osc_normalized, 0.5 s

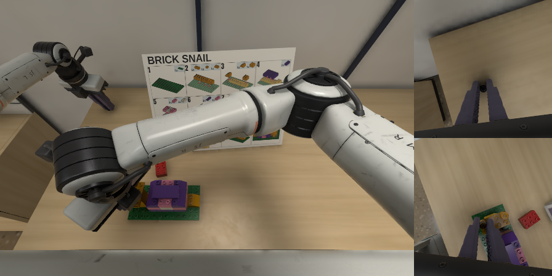R 267 188 96, 12 23 -97, 87 -50 -1, 14. L 660 393 16, 26 -4 -97, -17 -99 0, 15. Base. Head 0 54. Camera 143 0 521, 58 0 -81, 0 -100 0

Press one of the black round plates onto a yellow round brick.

[-0.005, 0.000, -0.033, 0.000, 0.000, 0.000, 1.00, 0.000, 0.000, 0.000, 0.000, 0.000, 0.000, 1.00, 0.000, 0.000, 0.000, 0.000, 0.000]
